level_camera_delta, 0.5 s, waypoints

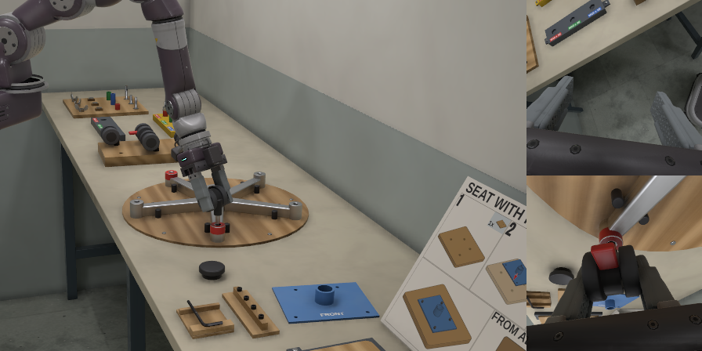R -77 597 1577, 36 88 -31, 64 1 77, 51. L -779 478 2210, 64 73 23, -14 41 -90, 94. Base. Camera 1549, 1 32 95, 100 -4 0

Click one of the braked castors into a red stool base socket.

R500512500501500501490 L500500500500500500500 B500500500
